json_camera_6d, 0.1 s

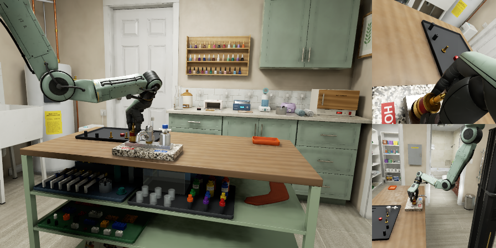R -238 36 1103, -3 99 17, -61 -15 78, 20, tips 20 29 148, 20 82 150, 9 54 76, -14 52 67. Base. Camera 1143, 2 -99 -17
{"arm": {"position": [-0.238, 0.036, 1.103], "rotation": [-0.793, 0.079, -0.605, -0.609, -0.152, 0.779], "gripper": 0.020, "thumb": [0.020, 0.029, 0.148], "index": [0.020, 0.082, 0.150], "middle": [0.009, 0.054, 0.076], "ring": [-0.014, 0.052, 0.067]}, "base": [0.000, 0.000, 0.000]}

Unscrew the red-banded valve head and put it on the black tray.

{"arm": {"position": [-0.239, 0.036, 1.102], "rotation": [-0.953, 0.023, -0.302, -0.301, -0.172, 0.938], "gripper": 0.026, "thumb": [0.020, 0.026, 0.148], "index": [0.019, 0.088, 0.150], "middle": [0.009, 0.053, 0.082], "ring": [-0.014, 0.050, 0.072]}, "base": [0.000, 0.000, 0.000]}
